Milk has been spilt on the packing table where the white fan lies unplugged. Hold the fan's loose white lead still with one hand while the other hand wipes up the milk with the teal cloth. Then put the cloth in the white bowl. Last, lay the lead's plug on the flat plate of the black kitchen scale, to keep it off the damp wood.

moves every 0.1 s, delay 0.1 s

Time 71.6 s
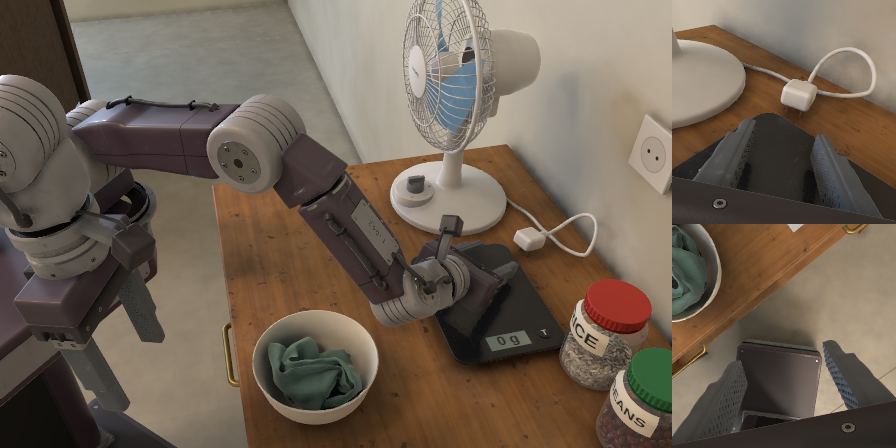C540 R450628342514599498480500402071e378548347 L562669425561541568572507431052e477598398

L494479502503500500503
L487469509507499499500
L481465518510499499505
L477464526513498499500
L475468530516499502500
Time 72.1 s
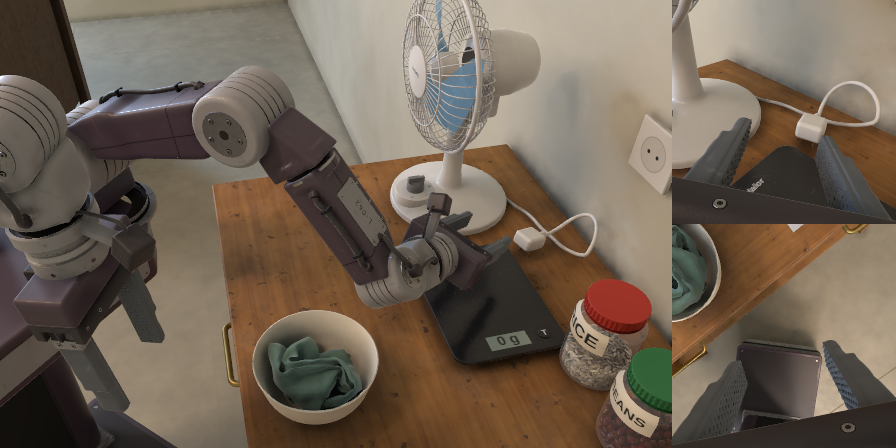C540 R450628342514599498480500402071e378548347 L556656430561533572573514433060e474590399

L483480521523504516500
L493492509530510532500
L498498501533512541500
L499499500533513543500
L499499500533513543500
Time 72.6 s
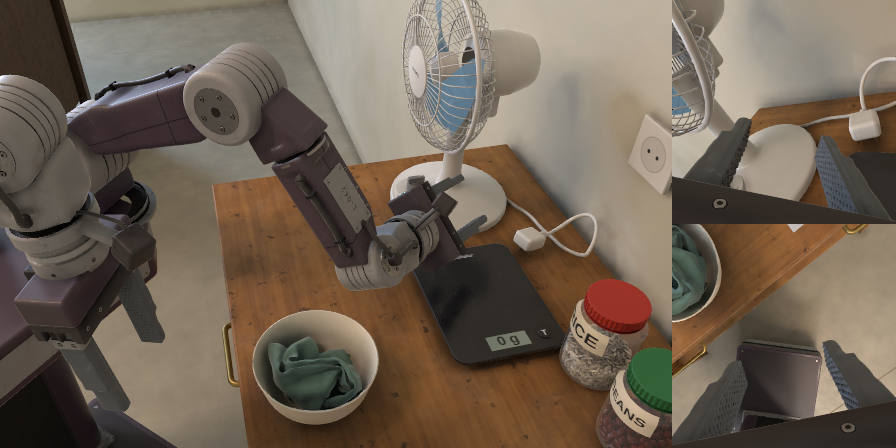C540 R450628342514599498480500402071e378548347 L551649437560524576542572444060e472584401

L499499500533513543500
L499499500533513543500
L499499500533514543500
L499499500533514543500
L499498500533514543500
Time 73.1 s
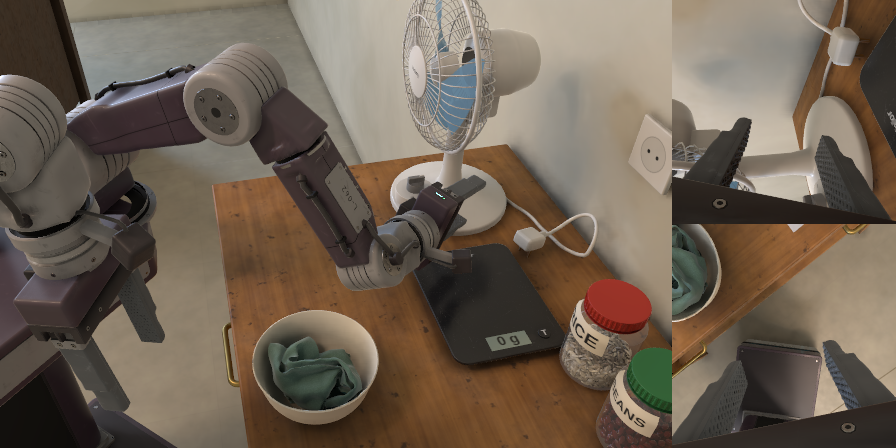C540 R450628342514599498480500402071e378548347 L551649437560525576463593499060e472584401

L499498500533513543500
L498499500533513543500
L498499500533514543500
L498499502532513540500
L493502516524507524500
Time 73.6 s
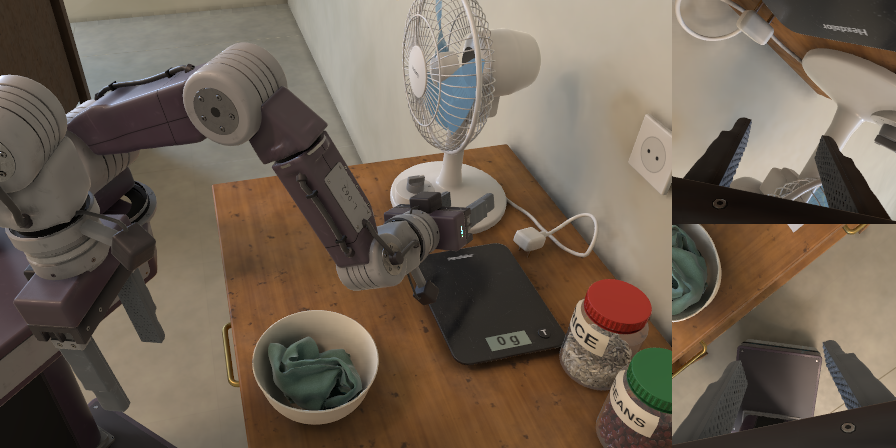C540 R450628342514599498480500402071e378548347 L551649437559525577420525554060e472584401

L487505530515502507500
L484506538510499498500
L484505538509499496500
L485505538509499496500
L488505536508499496500
